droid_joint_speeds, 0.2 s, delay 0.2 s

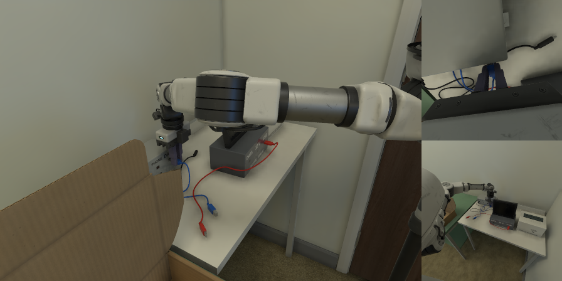R joints -23 98 108 79 -101 -74 -39, 821 -153 51, 1 0 -100, -25 -97 0, 14. Torso joints 628. Base. Camera 456 534 520, 30 -83 -46, -95 -31 -4

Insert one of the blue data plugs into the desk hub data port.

[0.03, -0.04, -0.03, -0.12, -0.02, -0.01, 0.04, 0.96, 0.000, 0.000, 0.000, 0.00]
